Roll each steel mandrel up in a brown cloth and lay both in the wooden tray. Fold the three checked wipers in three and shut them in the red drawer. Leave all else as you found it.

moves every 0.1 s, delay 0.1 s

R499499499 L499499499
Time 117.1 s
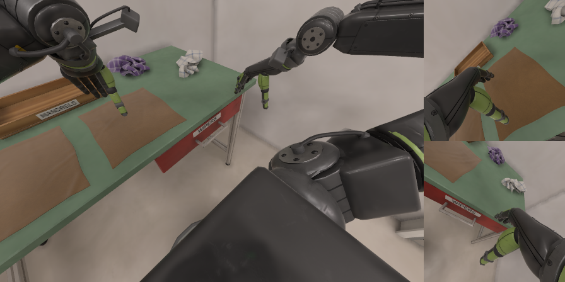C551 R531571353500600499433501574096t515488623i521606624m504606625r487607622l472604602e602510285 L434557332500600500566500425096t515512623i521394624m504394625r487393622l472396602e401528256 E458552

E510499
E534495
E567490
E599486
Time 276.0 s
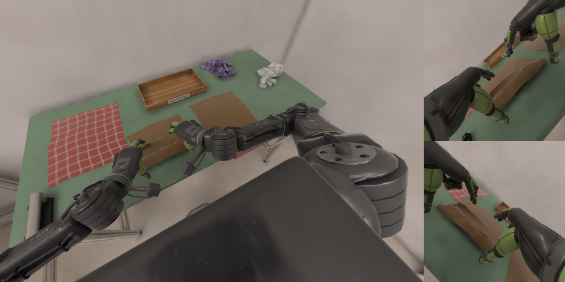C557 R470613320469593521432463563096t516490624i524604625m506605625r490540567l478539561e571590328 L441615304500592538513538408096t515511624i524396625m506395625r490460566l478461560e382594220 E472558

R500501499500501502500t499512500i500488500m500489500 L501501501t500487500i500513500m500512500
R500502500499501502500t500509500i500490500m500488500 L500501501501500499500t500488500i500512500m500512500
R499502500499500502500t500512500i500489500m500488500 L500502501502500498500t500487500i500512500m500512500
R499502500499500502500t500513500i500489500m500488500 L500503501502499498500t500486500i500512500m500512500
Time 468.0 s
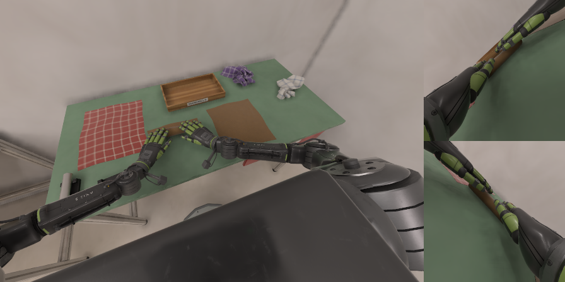C557 R477649342464588530432453557030t555604575i527643597m505653602r482645598l460623585e585604301 L442649330508588546485547413029t555396574i527356597m505347602r482355598l460377585e379590239 E480558

hold
hold
hold
R500502499 L500501499
R500505499 L500504499
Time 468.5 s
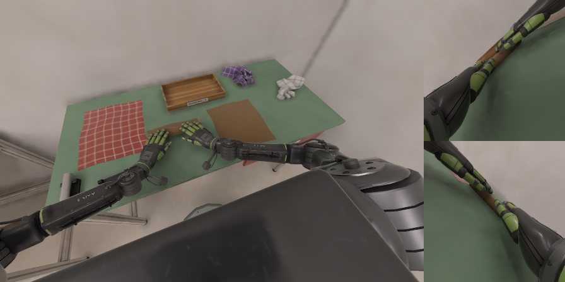C557 R477650342464588530432453557030t555604575i527643597m505653602r482645598l460623585e585604301 L442650329508588546485547413029t555396574i527356597m505347602r482355598l460377585e379591239 E480558

R500506499 L500506500
R500505499 L501505500
R500503499 L501503499e500500503
Lm500501501
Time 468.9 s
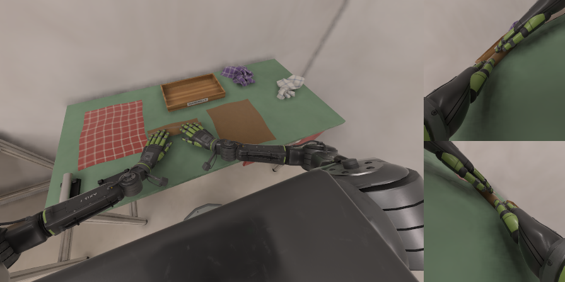C557 R477653342464588530432453557030t555604575i527643597m505654601r482645597l460623585e585606300 L442652330508588547485547413030t555396574i527356597m505346601r482354596l460377585e380592239 E480558

Rm500499502r501499500l500500501 Lr500502502
Lr500503502
Rm499498503 Lm500502502
R501501499 Lr501503503
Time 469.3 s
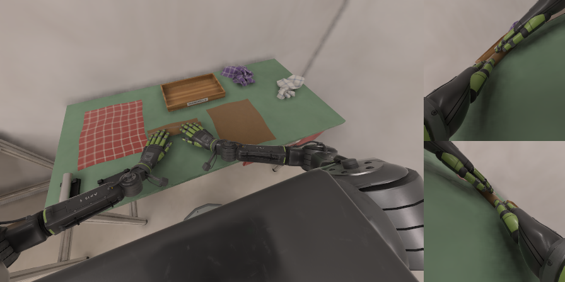C557 R477653342464588531433453557031t555604575i527644596m505655600r482645597l460623585e585606300 L442652330508588547485548413030t555396574i527356597m504346601r482354596l460377585e380592239 E480558

R501502500m500497503r500499501 Lm500502503
Lr500503504
Ri500499501 Lr500503504
R501502499m500496504r500499502
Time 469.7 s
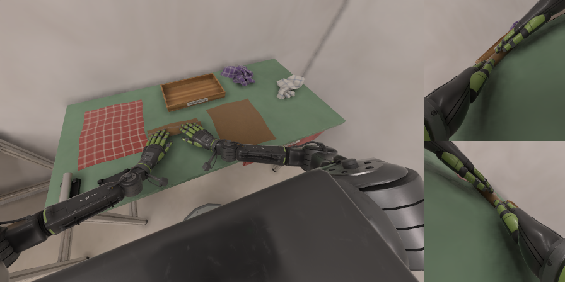C557 R477653342463588531433452556031t555604575i527644596m504655600r482645596l460623585e585606300 L442652330508588547485548413030t555396574i527356597m504346601r482354596l460377585e380592239 E480558

Lr500503504
Ri500499502m500496505 Lm500503503
R500502500 L500501499r500504504
R499501503 L499501503
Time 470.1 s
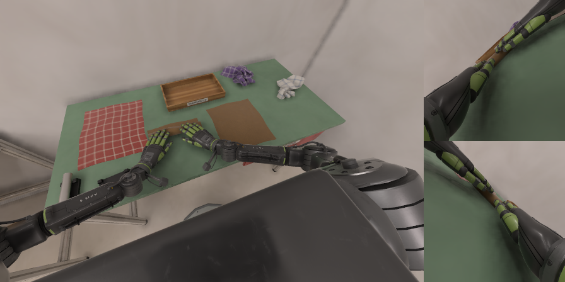C557 R477653342463588531433452556031t555604575i527644596m504655600r482646597l460623585e585606300 L442652330508588547485548414030t555396574i527356597m504346602r482354597l460377585e380592239 E480558

R498501507m500495505 L497501506
R497502509i500499501m500495505r500498502 L497501508r500503504
R497502509i500499501 L496501508
R498501508i500498502r500500499 L496501508
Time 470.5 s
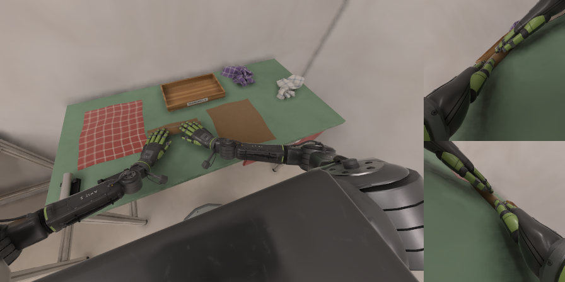C557 R476653344463588531433452556030t555604575i527645596m504653602r482645598l460623585e583606301 L441652332508588547485548414029t555396574i527356597m504347602r482356597l460377585e380592241 E480558

R498501507i500496504r500501499 L497501507
R499501504i500495505m500498502 L498501504i500501501m500501501r501502502
Rm500499502
Ri500495506m500500501 Li500502502r500501501
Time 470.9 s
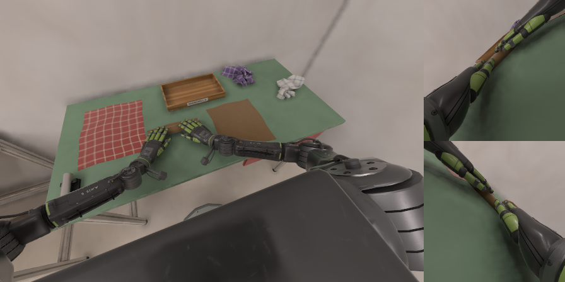C557 R474653348463588531433452556029t555604575i527645594m504651604r482645597l460623585e582606303 L440652336508588547485548413029t555396574i527355595m504348603r483357599l460377585e381591242 E480558

Ri500495506m500500501
R501502500i500494506m500499500 Li500502502m500499500r499500500
R499503503i500494506m500499500 L498501503i500503502r500500499
R498503507i499494507 L497501506i499503503m500500499
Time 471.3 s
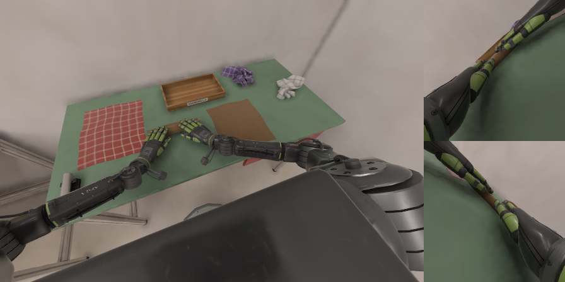C557 R474653348463588531433452556030t555604575i527645595m504652603r482645598l460623585e582606303 L440652336509588547485548413030t555396574i527356596m504347603r483357599l460377585e381592242 E480558

R497503509m500501499 L497502508m500499498r500499499
R497503509m500502499 L497503508m500498497r500498499
R498503508i500493508 L496503508r500499499
R498503507i500493508 L496503506i500503504
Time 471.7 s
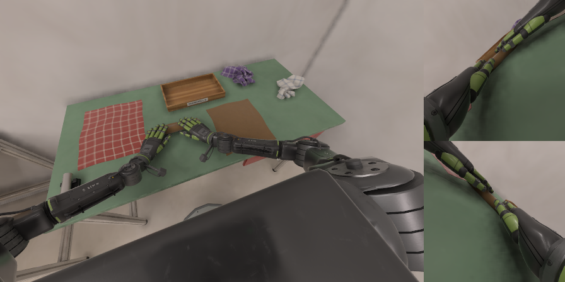C557 R473653351463588531433452556030t555604575i526645595m504652603r482645598l460623585e579605304 L439652339509588547485548414030t555396574i527356595m504346602r482356598l460377585e381592244 E480558

R499503504m500501498 L498502503m501498497
L499502501i499504505m500498496
Ri500493507m500502497 Li499504505m500498496
R501503499m500502497 Lm500499496
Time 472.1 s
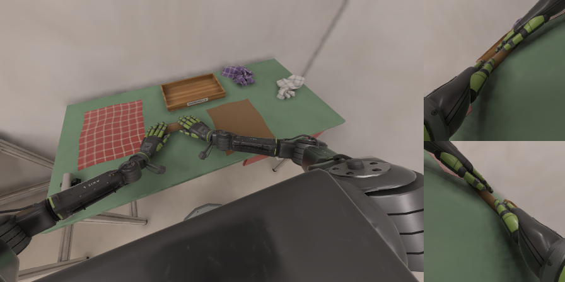C557 R472653354463588531433452556030t555604575i526644597m504654602r482645598l460623585e578605306 L438652342509588547485548414030t555396574i527355595m505346601r482355597l460377585e382592245 E480558

R501503500 Li499505505m500498494
R500503502m500502496 L498502502i499505506m500500498
R498504506m500502496 L497502506m500502503
R497504508m500502495 L496503508i499506506m500500502e502496509
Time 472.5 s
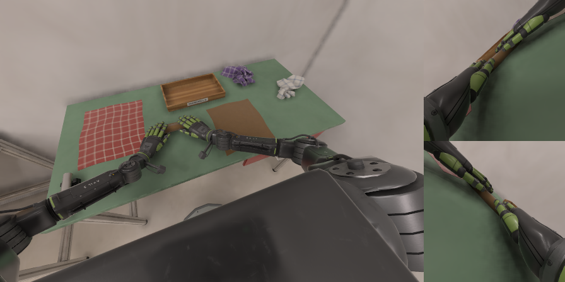C557 R472653355463588531433452556029t555604575i527642598m504653603r482645598l460623585e578605306 L438652342509588547485548414031t555396574i527355595m505344597r482355597l460377585e382592246 E480558

R498504508i500496505m501503494 L496503508i499506507m500502503
R498504508m500501497 L496503508
R498503508i501496505m500499502 L496503507i499506506
R499503505m500498504 L497503504
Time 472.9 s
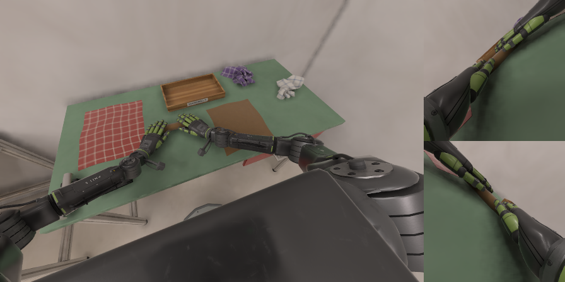C557 R471654359463588531433452556031t555604575i527643597m505656598r482645598l460623585e575605308 L436653346509588547485548414030t555396574i527355596m505346601r482355597l460377585e383591248 E480558

hold
hold
hold
R499504502i499495505 L498503501
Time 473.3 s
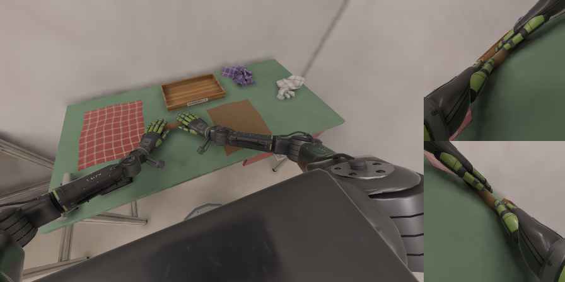C557 R470654360463588531433452556030t555604575i527644597m504654602r482645598l460623585e575604308 L436653347509588547485548414029t555396574i527357597m505347601r482355597l460377585e383591249 E480558

R498504506 L497503505i500504505
R497504507 L496503507
R498503508 L496503507
R498503507 L496503506
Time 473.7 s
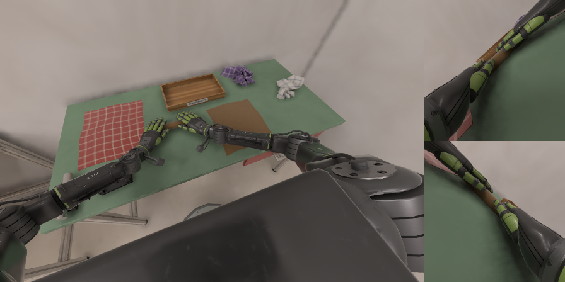C557 R469654362463588531433452556029t555604575i526642598m504654602r482645598l460623585e573604310 L435653350509588547485548414029t555396574i527357597m505347601r482355597l460377585e384591250 E480558

R498503506i501497503 L497503506
R499502504 L498502503i499504505
Ri501498502
Ri500500501 L499503499
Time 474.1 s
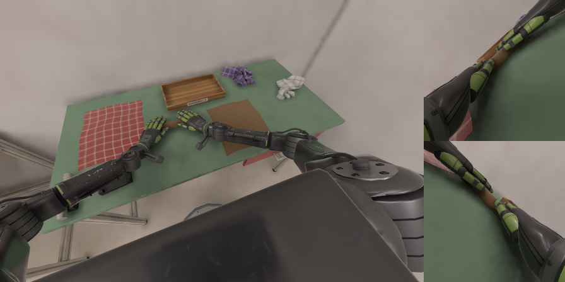C557 R468654365463588530433452556028t556604574i527641600m504654602r482645598l460623585e571604311 L434653352509588547485548414029t555396574i527357597m505347601r482355597l460377585e385591252 E480558

Ri500501500 L499503499
R500501499 L499502499
R500495499i500498502 L499496499i499504504
R501488499e504489510 L498489499
R501480499 L498482500
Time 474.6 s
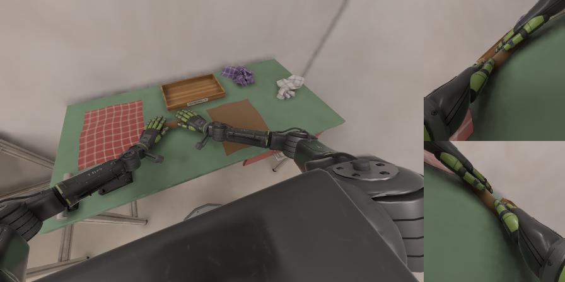C557 R468654365463588530432453557030t556604575i527643598m504654602r482645598l460623585e572603311 L434652352509588547485548413028t555396574i527358599m505347601r482355597l460377585e384591252 E480558

R502476498i500501498 L500478498i500498497
R507474497i500502498 L497475494i501496496e489480500
R513474497i500502498 L492475490e487478496
R515476498499501499500 L489475489499498500500
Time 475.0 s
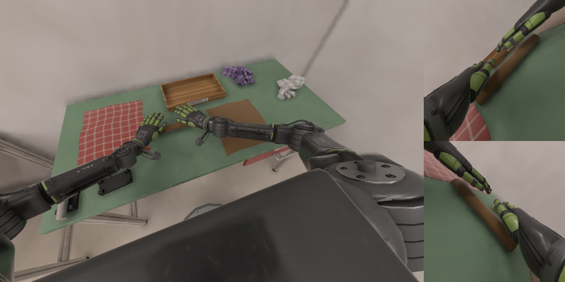C557 R469646364464588530432453557029t556604575i527642598m505654602r482645598l460623585e576596315 L434645351508588546485547413028t555396574i526359600m505347601r482355597l460377585e380584252 E480558

R515479501498503498500 L488478487497497500500
R513480502497504496500 L486480485494495500500
R512481502495505495500 L486480484492492500500
R512482502495506494500 L486481483491492501500
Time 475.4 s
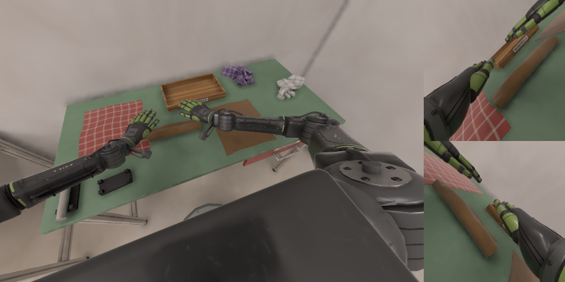C557 R476636365467590530433456560030t556604575i527644597m505654602r482645598l460623585e582589317 L428636346507590544488544411029t555396574i527357597m505347601r482355597l460377585e375574248 E480558

R511483502495506494500 L485482482491492501500
R511484502495506494500 L485482481492492501500
R510485501495506494500 L485484481492492500500
R509487501496506495500 L484486481492493500500e494481490
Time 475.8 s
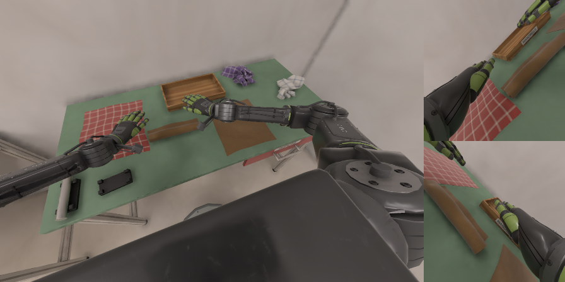C557 R481629366477594525435466568030t556604575i527644597m505654602r482645598l460623585e583582321 L421628339501595533499533405029t555396574i527357597m505347601r482355597l460377585e371564244 E480558

R508489502496506495500 L484488480493493501500e494482489
R507491502496505495500e495489507 L485490480493493501500
R506493501496505495500e495490507 L486492481493494500500
R506494502497504496500 L486493483494495500500
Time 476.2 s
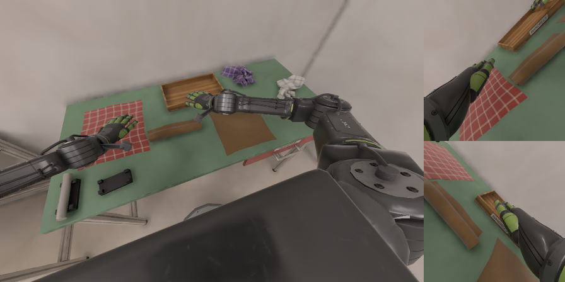C557 R486624367488597520440477577030t556604575i527644597m505654602r482645598l460623585e582577323 L413622329497598520511521403029t555396574i527357597m505347601r482355597l460377585e368557239 E480558

R505497500497503497500 L488495484495495501500
R503497500499502498500 L494496490
R501498500500501499500
hold
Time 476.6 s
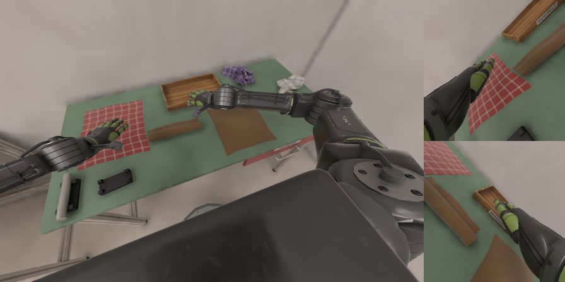C557 R488623367494598516443483580030t556604575i527644597m505654602r482645598l460623585e581575325 L408620323495599514517514402029t555396574i527357597m505347601r482355597l460377585e367555234 E480558

R501500499
E502500
E518500
E547500
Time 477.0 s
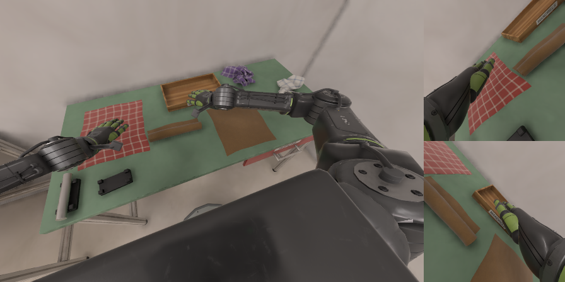C557 R488623367494598516443483580030t556604575i527644597m505654602r482645598l460623585e581575325 L408620323495599514517514402029t555396574i527357597m505347601r482355597l460377585e367555234 E480558

E580500
E606500
L500499499 E616500
E607500
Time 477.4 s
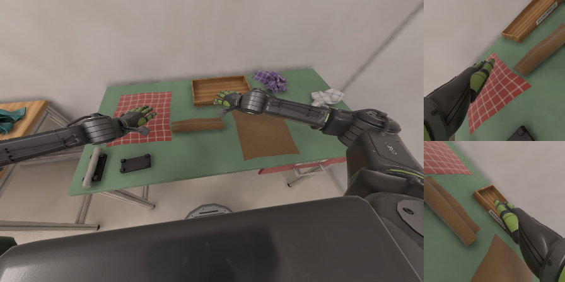C557 R525623365499598517468483593030t556604575i527644597m505654602r482645598l460623585e602575298 L436620344499599514489514402029t555396574i527357597m505347601r482355597l460377585e372555271 E496558

E581500
hold
hold
hold
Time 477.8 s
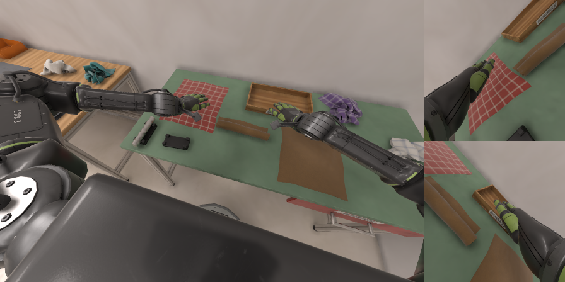C557 R572623345506598516505483598030t556604575i527644597m505654602r482645598l460623585e619575254 L482620359505599514452514413029t555396574i527357597m505347601r482355597l460377585e395555316 E519558

hold
hold
hold
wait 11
R494500495502498501500 L509501494501502498500
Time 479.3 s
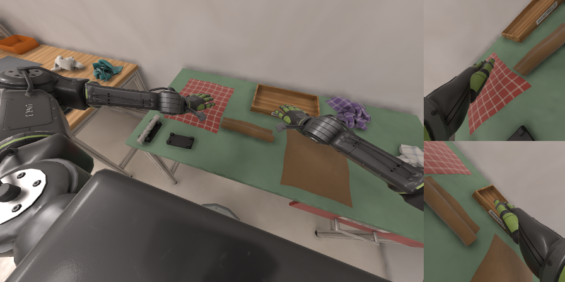C557 R575623343506598516508483598030t556604575i527644597m505654602r482645598l460623585e619575251 L485620360505599513450514414029t555396574i527357597m505347601r482355597l460377585e397555318 E520558

R488502490505496501500 L519503490503505497500
R485504487506495501500 L524506487505507496500
R484506486507495501500 L525508486506507495500
R483509486507494501500 L526510486506508494500
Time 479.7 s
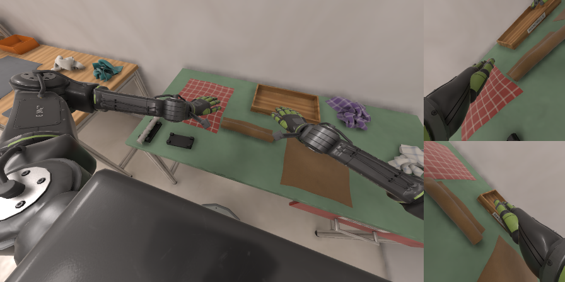C557 R570624340504597522503478597030t556604575i527644597m505654602r482645598l460623585e620578248 L492622357510598517446519418029t555396574i527357597m505347601r482355597l460377585e400558320 E520558

R482512486507493501500 L525512486506509494500
R482514487508493502500 L524515487507509494500e511518504
R482516488509493502500 L523517487507509493500
R484518488509493502500 L520519488507509493500
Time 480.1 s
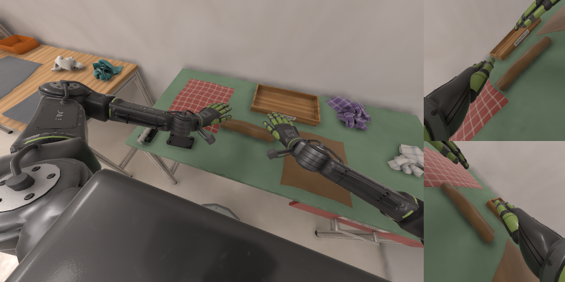C557 R562629335499594533495467594030t556604575i527644597m505654602r482645598l460623585e619583242 L503628351521595524438532428029t555396574i527357597m505347601r482355597l460377585e404565322 E520558

R485519489508493501500 L517520489507509494500
R486519491507494501500 L514520491506508495500
R486519492505495501500e492515492 L512521492504506495500
R488521494503497501500e491514495 L509522492502503497500
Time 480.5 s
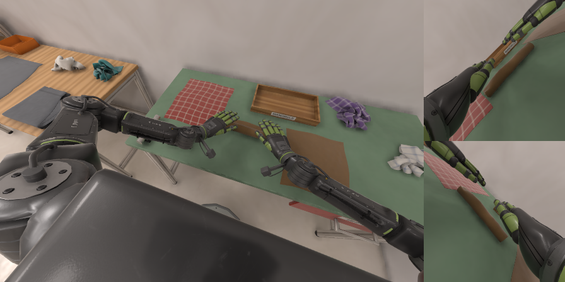C557 R555638331493589545485455588030t556604575i527644597m505654602r482645598l460623585e616591235 L512638347534589530433545441029t555396574i527357597m505347601r482355597l460377585e407576321 E520558

R489522495e490515497 L507522492501501499500
R491522496 L505521492
R493519497 L502519493
R496511498 L501510495
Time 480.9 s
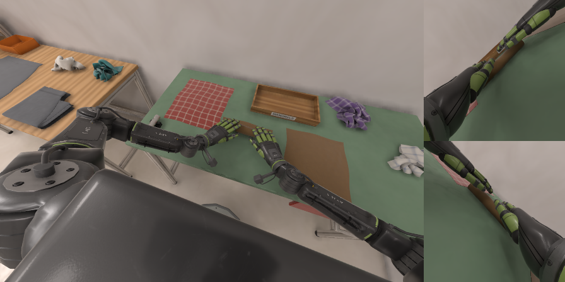C557 R550648329491588546484453587030t556604575i527644597m505654602r482645598l460623585e612598233 L515647344536588530432547443029t555396574i527357597m505347601r482355597l460377585e411584319 E520558

L500503498
hold
hold
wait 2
R500498500
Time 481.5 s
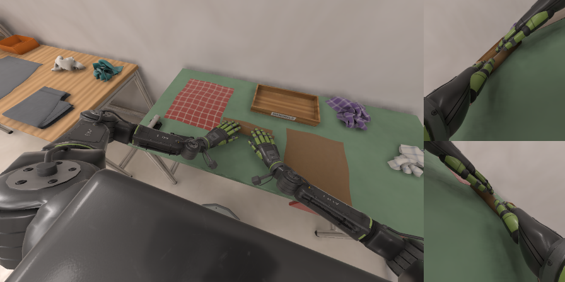C557 R550650329492588546484453587030t556604575i527644597m505654602r482645598l460623585e611600233 L516649343536588530433547443029t555396574i527357597m505347601r482355597l460377585e411586318 E520558

hold
hold
R500499499
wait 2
R500502499 L500501499
R500504499 L500503499e502500502
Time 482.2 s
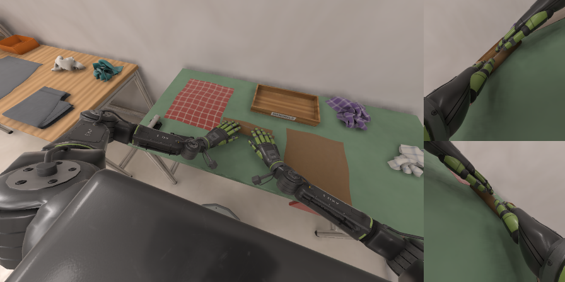C557 R550650329492588546484453587030t556604575i527644597m505654602r482645598l460623585e611600233 L516649343536588530433547443029t555396574i527357597m505347601r482355597l460377585e411586318 E520558

R500505499 L500504499
R500505499 L500503499
R500505499 L499504499
R500504499 L499504499
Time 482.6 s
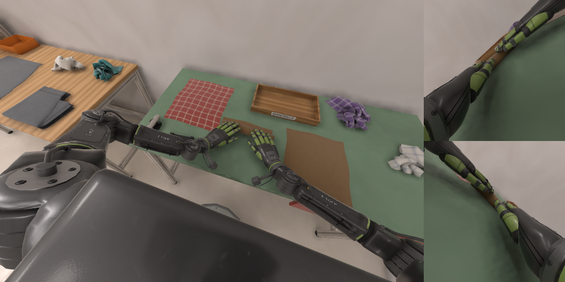C557 R550652329491588546484453587030t556604575i527644597m505654602r482645598l460623585e610601233 L516651343536588530433547443029t555396574i527357597m505347601r482355597l460377585e412587318 E520558

R500503499m500499501 Lm500500501
Rm500498502
Rm500497503 Lm500502503r500501502
Lr500502503
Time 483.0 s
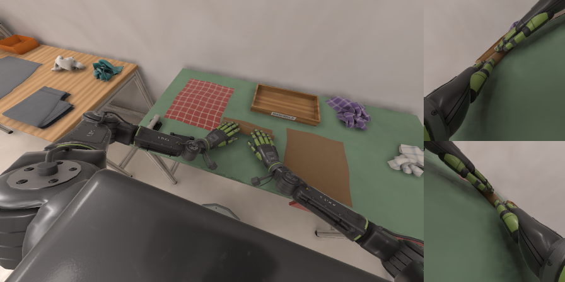C557 R550653329492588547484452586031t556604575i527644597m504655600r482646596l460623585e610602232 L516652343536588531433548443030t555396574i527357597m504345600r483354596l460377585e412587318 E520558

Rm500497504r500498503 L500501500m500503504
R501501502r500497503 L501500503
R502500506m500496505 L502500506m500504504r500503503
R502500508r500497503 L503500508m500504504r500503503
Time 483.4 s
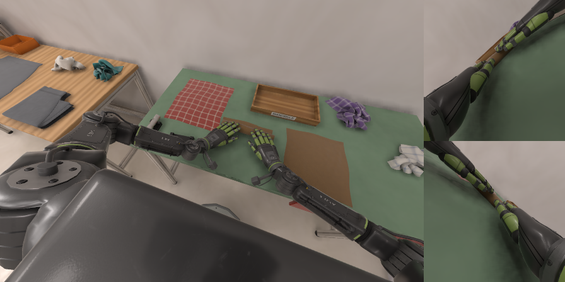C557 R550653330492588547484452586031t556604575i527644597m504655600r482646597l460623585e610602233 L516652344537588531433548443030t555396574i527357597m504345601r483354596l460377585e412587318 E520558

R503501508 L503501508
R503501507m500496504 L502501507r499502503
R503500507 L502500507m500503504
R503500507 L502500507r500502502
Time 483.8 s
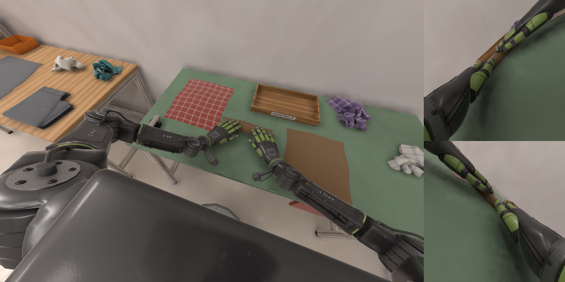C557 R551653334491588547484452586030t556604575i527644596m504653602r482644598l460623585e609601235 L517652348537588531433548443030t555396574i527356596m504347602r482355598l460377585e414587319 E520558

R503501507i500499501r500501500 L502500507
Rr500501499 L501500504m500502502
R500500501i500498502r500501499 Li499502501r500500499
Rm500499502 L500500500i499502502m500501501r500498498
